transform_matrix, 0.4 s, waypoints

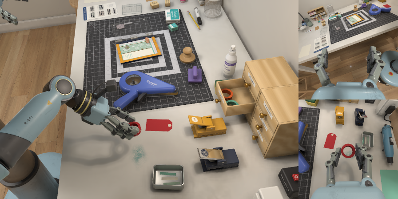R 267 -434 119, 42 -59 -69, -70 -69 16, 43. L 440 334 172, 50 -75 -43, -87 -44 -23, 104. Camera -40 -808 767, 48 46 -75, 62 -78 -8
right matrix: 0.570 -0.704 0.423 0.267 -0.421 -0.692 -0.586 -0.434 0.705 0.156 -0.691 0.119; gripper: 0.043
left matrix: 0.016 -0.866 0.500 0.440 -0.488 -0.443 -0.752 0.334 0.872 -0.232 -0.430 0.172; gripper: 0.104

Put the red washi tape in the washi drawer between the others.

right matrix: 0.560 -0.708 0.430 0.404 -0.411 -0.688 -0.598 -0.507 0.720 0.158 -0.676 0.141; gripper: 0.037
left matrix: 0.016 -0.866 0.500 0.440 -0.489 -0.443 -0.752 0.334 0.872 -0.233 -0.430 0.172
